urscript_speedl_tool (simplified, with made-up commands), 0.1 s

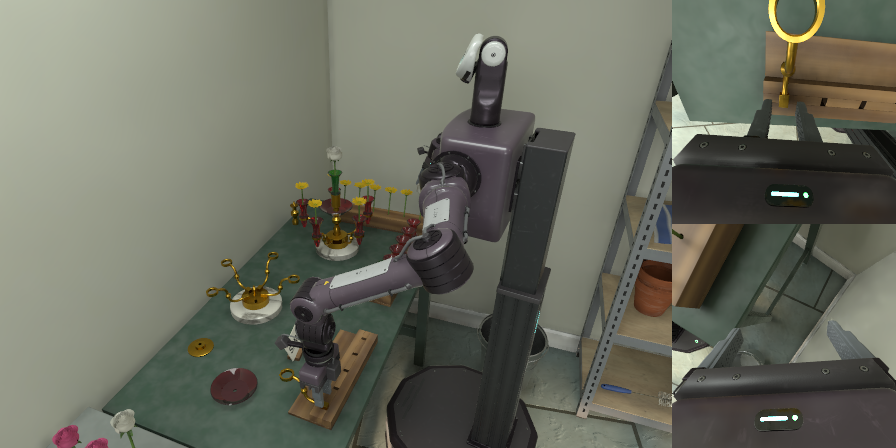R 341 894 1791, -36 93 -10, -26 0 97, 110. L -55 912 768, 3 100 -1, 42 0 91, 30. Base. Camera 984, -1 51 86, 100 3 0

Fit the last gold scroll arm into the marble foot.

right: speedl(in_tool([0.000, 0.000, 0.000, 0.00, 0.00, 0.00]), a=5)
right: rq_move(0)
left: speedl(in_tool([-0.003, -0.001, 0.068, 0.00, 0.00, 0.00]), a=5)
left: rq_move(185)
set_base([0.000, 0.000, 0.00])
